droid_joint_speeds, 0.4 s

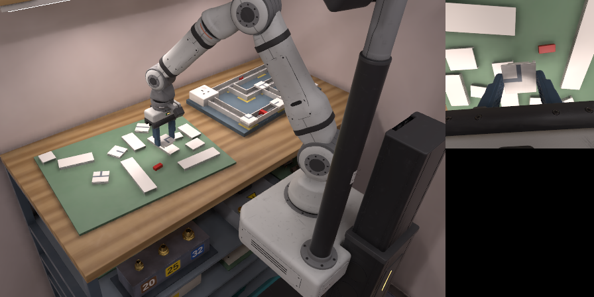R joints -21 28 109 1 43 17, 527 184 967, -1 1 -100, -7 100 1, 48. Torso joints 532. Base. Camera -368 762 1744, 58 -54 -61, -66 -75 4

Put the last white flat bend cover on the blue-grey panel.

[0.56, -0.02, 0.03, 0.00, -0.01, -1.44, 0.65, 0.000, 0.000, 0.000, 0.000]
